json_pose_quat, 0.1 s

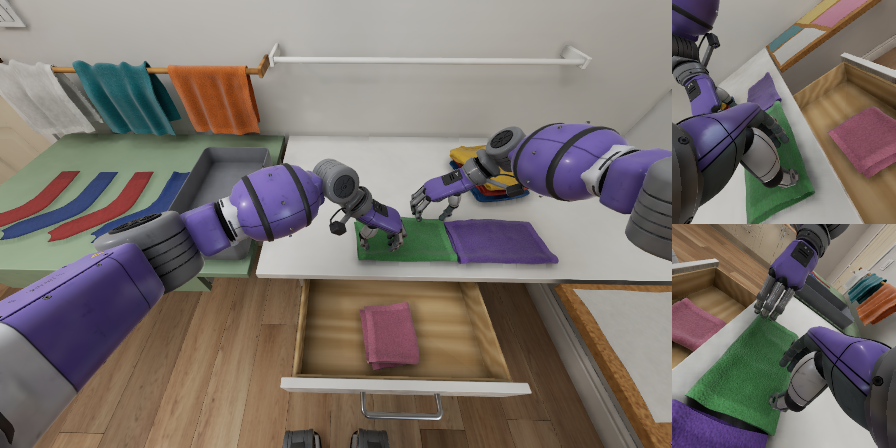R 554 -249 867, 0 0 -100, 4 100 0, 44, tips 15 17 124, 21 76 125, 4 76 125, -12 77 121. L 462 -104 866, 0 0 -100, -3 100 0, 44, tips 15 -17 124, 21 -76 126, 4 -77 125, -13 -77 121. Base. Head 0 52. Camera 140 0 1357, 62 0 -78, 0 -100 0
{"right": {"position": [0.554, -0.249, 0.867], "rotation": [0.002, -0.020, -1.000, -0.001], "gripper": 0.044, "thumb": [0.015, 0.017, 0.124], "index": [0.021, 0.076, 0.125], "middle": [0.004, 0.076, 0.125], "ring": [-0.012, 0.077, 0.121]}, "left": {"position": [0.462, -0.104, 0.866], "rotation": [0.001, 0.015, -1.000, 0.002], "gripper": 0.044, "thumb": [0.015, -0.017, 0.124], "index": [0.021, -0.076, 0.126], "middle": [0.004, -0.077, 0.125], "ring": [-0.013, -0.077, 0.121]}, "base": [0.000, 0.000, 0.000], "head": [0.000, 0.902]}

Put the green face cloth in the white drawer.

{"right": {"position": [0.557, -0.233, 0.862], "rotation": [0.000, -0.015, -1.000, -0.001]}, "left": {"position": [0.465, -0.116, 0.862], "rotation": [0.001, 0.009, -1.000, 0.000], "thumb": [0.014, -0.017, 0.124], "ring": [-0.013, -0.076, 0.121]}, "head": [0.000, 0.903]}
